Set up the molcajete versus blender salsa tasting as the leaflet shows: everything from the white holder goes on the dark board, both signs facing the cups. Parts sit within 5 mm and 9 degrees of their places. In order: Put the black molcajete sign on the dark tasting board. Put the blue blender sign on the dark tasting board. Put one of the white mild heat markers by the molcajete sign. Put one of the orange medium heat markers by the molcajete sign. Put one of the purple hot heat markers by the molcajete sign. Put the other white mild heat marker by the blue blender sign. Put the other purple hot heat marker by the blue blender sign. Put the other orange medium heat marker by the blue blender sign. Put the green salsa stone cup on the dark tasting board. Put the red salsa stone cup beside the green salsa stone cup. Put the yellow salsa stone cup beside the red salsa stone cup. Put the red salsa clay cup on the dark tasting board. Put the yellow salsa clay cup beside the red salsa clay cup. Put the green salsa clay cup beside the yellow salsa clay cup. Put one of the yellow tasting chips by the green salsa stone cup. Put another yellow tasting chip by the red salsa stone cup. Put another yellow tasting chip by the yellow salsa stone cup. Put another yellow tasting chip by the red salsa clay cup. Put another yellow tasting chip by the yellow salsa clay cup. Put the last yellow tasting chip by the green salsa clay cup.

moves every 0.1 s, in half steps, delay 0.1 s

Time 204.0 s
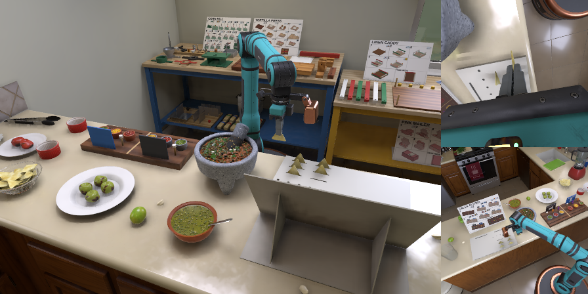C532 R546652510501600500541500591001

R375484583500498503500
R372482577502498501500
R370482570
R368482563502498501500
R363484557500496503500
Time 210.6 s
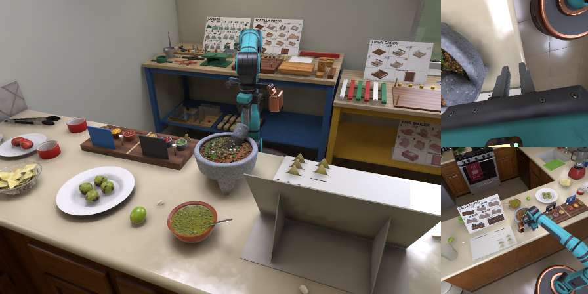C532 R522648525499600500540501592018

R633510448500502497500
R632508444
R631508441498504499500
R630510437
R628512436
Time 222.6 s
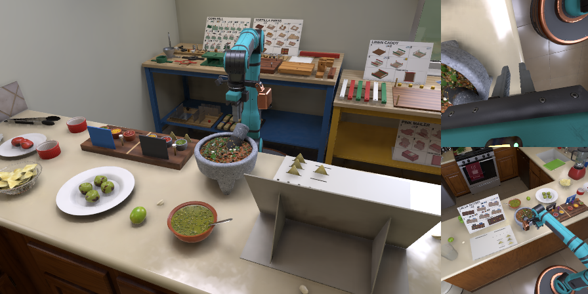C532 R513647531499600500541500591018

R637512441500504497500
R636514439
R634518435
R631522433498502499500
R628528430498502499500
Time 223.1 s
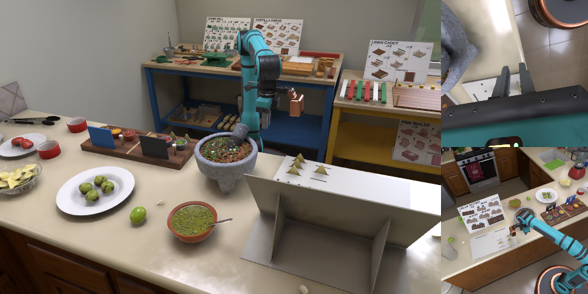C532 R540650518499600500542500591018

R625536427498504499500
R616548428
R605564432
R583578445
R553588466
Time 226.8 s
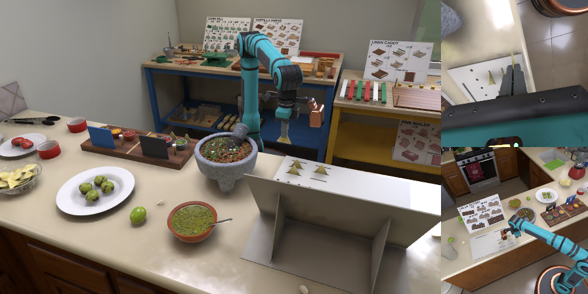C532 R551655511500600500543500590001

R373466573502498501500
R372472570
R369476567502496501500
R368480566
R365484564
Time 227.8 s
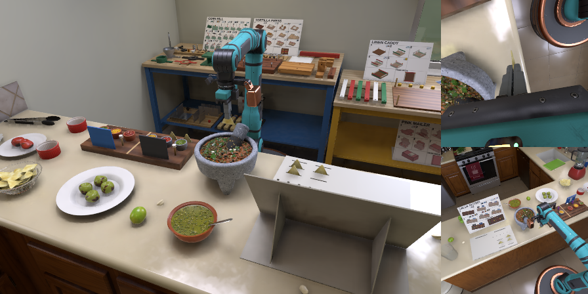C532 R498647536501600500540500591001

R358498547
R357500544
R356500540500498503500
R355502537
R355506535502498501500
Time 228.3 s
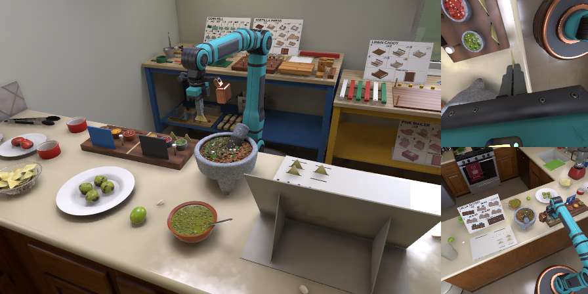C532 R469646545501600499538500592001

R354508533502498501500
R353514530
R355520526500498503500
R360534523500498503500
R368552519
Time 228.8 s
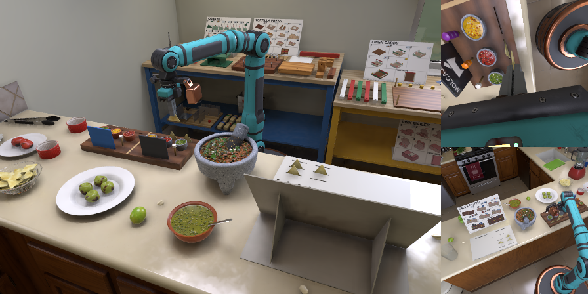C532 R440649551501600499537500593001

R396570514500498503500
R428580510
R462574507
R485560503
R494536500
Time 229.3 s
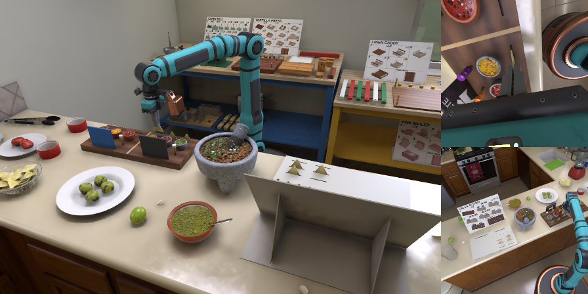C532 R423663553501600499536500593001

hold
hold
R502500501
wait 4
R503498500
hold
hold
hold
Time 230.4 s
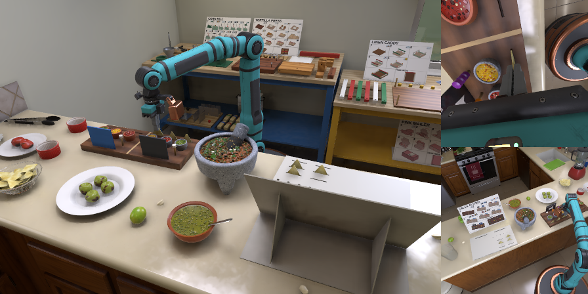C532 R422667553500600499536501593001

hold
R503500500
R503502500
R503504500
R503506500
R502508501
R503510503
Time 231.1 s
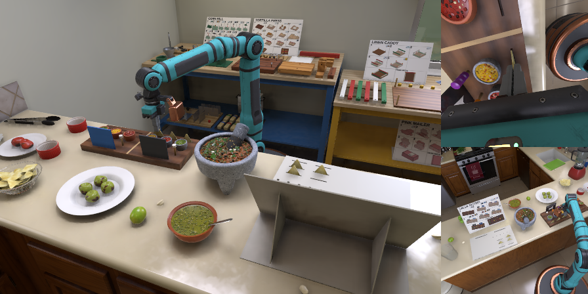C532 R423668553500600499536501593001

R503510503
R502512501
R502512501
R502512501
R502508501
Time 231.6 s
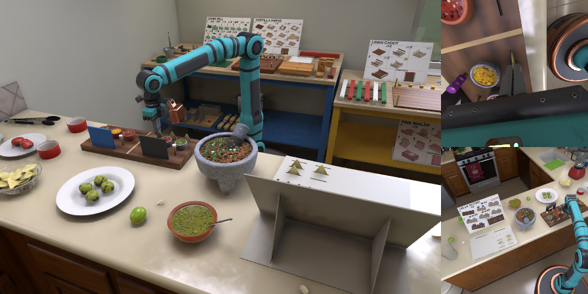C532 R423671553500600500536500593001

hold
hold
hold
R502498501500500500517
hold
hold
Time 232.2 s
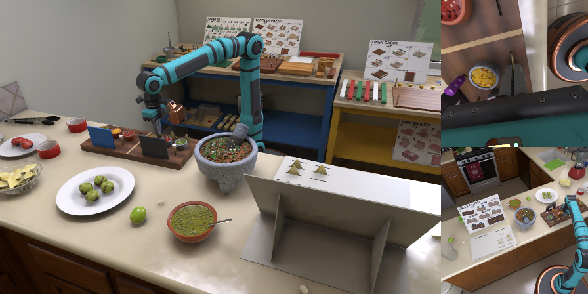C532 R423672553500600499536500593013

hold
R502492501
R502480501
R504460501
R510434501
R530418502
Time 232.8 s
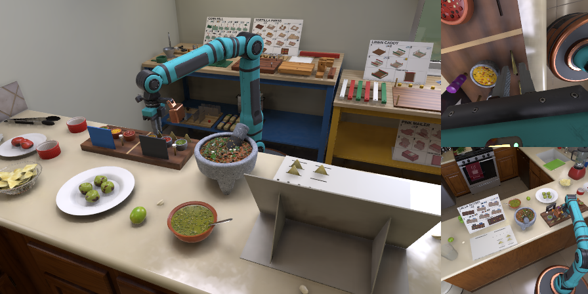C532 R423669553500600499536500593018

R564414502
R598424505
R624442503500502500500
R635462499
R641478494
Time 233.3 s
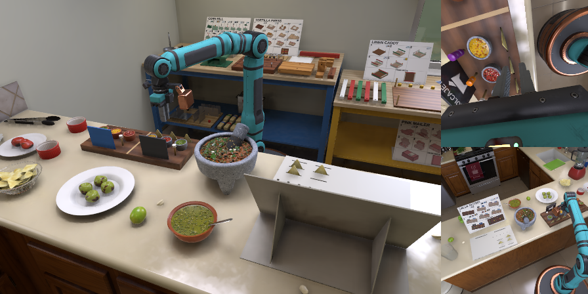C532 R436654553500600499536501593018

R644490488501502498500
R645496484
R646500480501502498500
R644500475498502499500
R644502470498504499500
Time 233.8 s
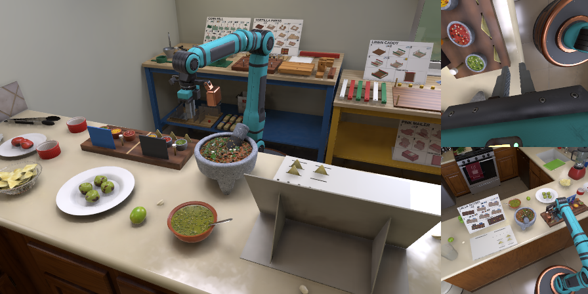C532 R465651551499600500538500593018

R640500464
R640502459
R637500453500502497500
R636500448
R636498442498502499500
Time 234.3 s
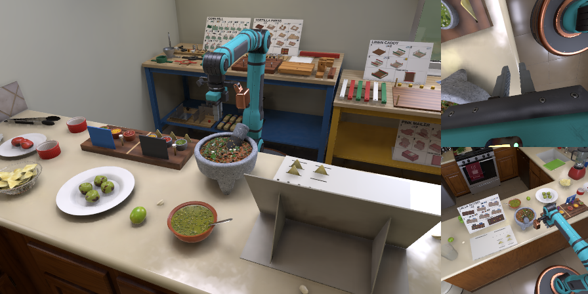C532 R493652543499600500540500592018

R632498437498502499500
R631496433
R627498427500502497500
R624500422500504497500
R621500416
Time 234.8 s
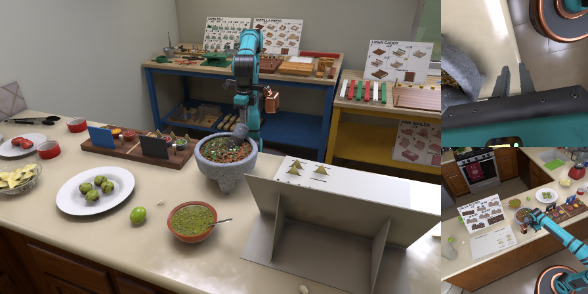C532 R519651530499600500541500591018

R618502411
R615506408498502499500
R611512406
R606520403498502499500
R603526401
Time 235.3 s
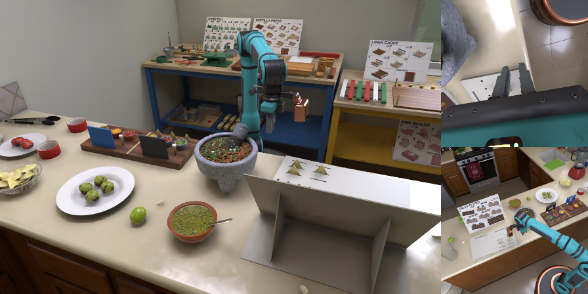C532 R543652513499600500543500590018

R594540402500502497500
R583558408
R565576427
R540586456
R520584480
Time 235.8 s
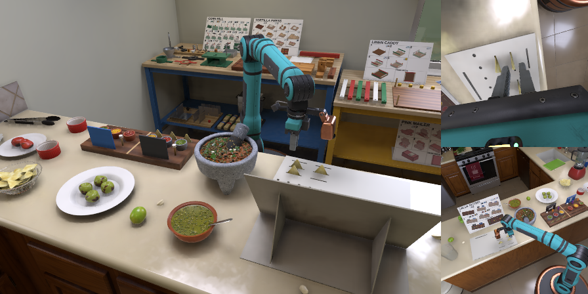C532 R561661493500600501544499590018

R505568494
R501546498
R500526500
hold
hold
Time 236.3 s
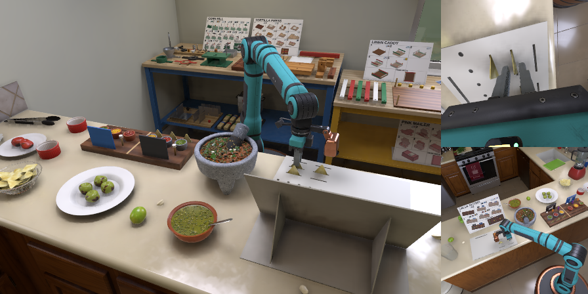C532 R564675490500600500544500590018

R500498503
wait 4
R499496504
hold
hold
R499498504499502502482
hold
R500498503500500500500
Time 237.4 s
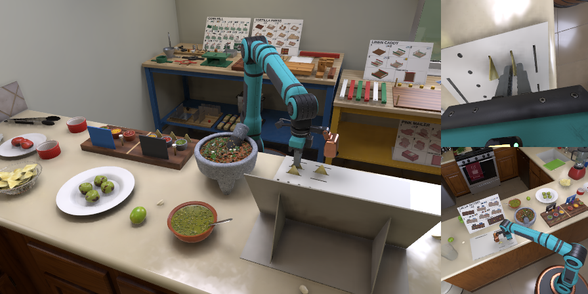C532 R564675491500600500544500590001

R500496503
hold
hold
R500490503
R500478503
